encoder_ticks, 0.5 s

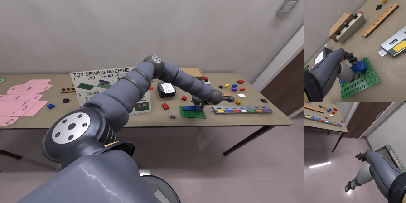R joints 39 121 -26 119 110 -57 15, 393 -447 305, 0 0 -100, 100 0 0, 96, tips 15 -12 123, 21 106 124, 4 106 125, -13 107 122, -28 104 102. L joints 93 24 -115 84 58 -78 112, 636 170 34, 1 1 -100, -74 -67 -1, 26, tips 15 -26 124, 24 -67 126, 6 -67 125, -10 -43 56, -22 -42 51. Torso joints 578. Base. Head 46 46. Camera 106 58 551, 48 50 -72, 72 -69 0
2491,3423,1755,3400,3297,1402,2221,96,15,-12,123,21,106,124,4,106,125,-13,107,122,-28,104,102,3107,2321,743,3003,2707,1159,3325,26,15,-26,124,24,-67,126,6,-67,125,-10,-43,56,-22,-42,51,578,0,0,2048,2575,2570

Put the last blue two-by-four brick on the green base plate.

2487,3422,1758,3399,3296,1401,2222,96,15,-12,123,21,106,124,4,106,125,-13,107,122,-28,104,102,3097,2318,742,2994,2700,1166,3327,11,19,-62,110,21,-47,119,5,-49,118,-11,-43,55,-21,-41,52,578,0,0,2048,2575,2570
